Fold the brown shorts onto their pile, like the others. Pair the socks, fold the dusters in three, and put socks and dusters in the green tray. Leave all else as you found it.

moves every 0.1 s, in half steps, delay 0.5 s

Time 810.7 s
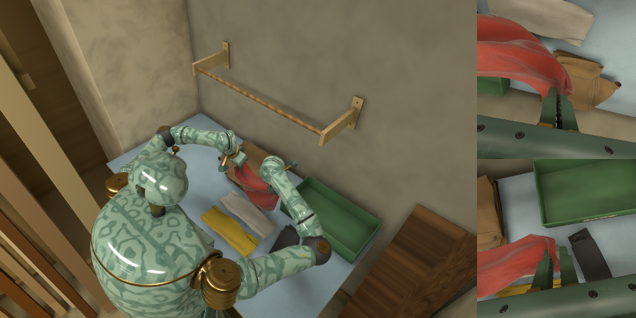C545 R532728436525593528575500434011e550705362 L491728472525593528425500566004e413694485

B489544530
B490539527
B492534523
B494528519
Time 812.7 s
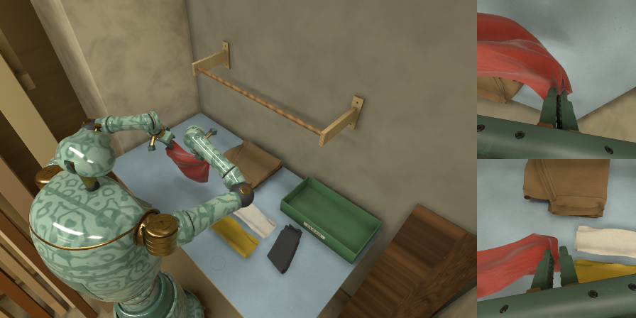C545 R460728481517593533589500454011e496705413 L412728506517593533411500546004e332694499

R469508484495500504500 L471508482497500502500
R454514478492500503500 L454514475492500503500
R446522471491500505500 L446520471491500505500
R446526471491500505500 L445528470489500506500
R449530472489500506500 L449532472489500506500
R452532475489500506500 L453534473489498506500
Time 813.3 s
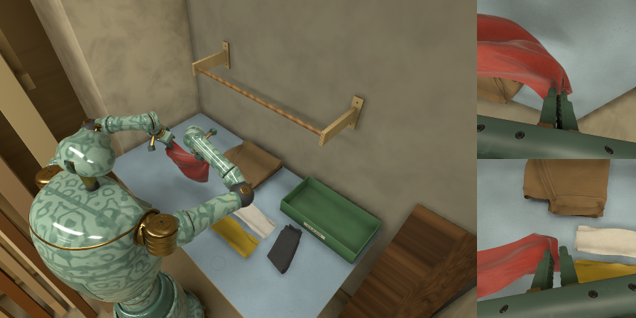C545 R459728480517593533589500454011e496705413 L411728505517593533411500546004e331694499

R456536477489500506500 L456536474489498506500
R460538478491500505500 L460536476491500505500
R464540480492500506500e483530508 L464538477491500505500
R468540482492500506500e484534505 L468540482491500505500
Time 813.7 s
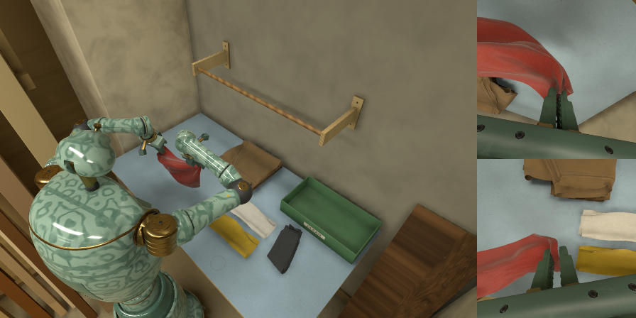C545 R449733474514595528589500454011e494703415 L400733500514595527411500546004e323694499

R472544484489500506500 L472544484489500506500
R475550484489498506500 L475550484489500506500
R479554486491500505500 L477554487491500505500
R484556492495500504500 L483556491494500505500
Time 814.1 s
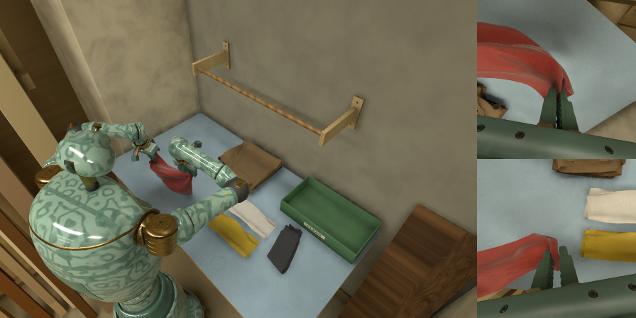C545 R438741469511597520589500454011e490707418 L390741494510597520411500546004e313699497

R492554499497500502500 L489554499495500504500
R503550510e484550490 L502550512498500501500
R512550521502500499500 L510548523502500499500
R518550532503500498500 L518548532503500498500
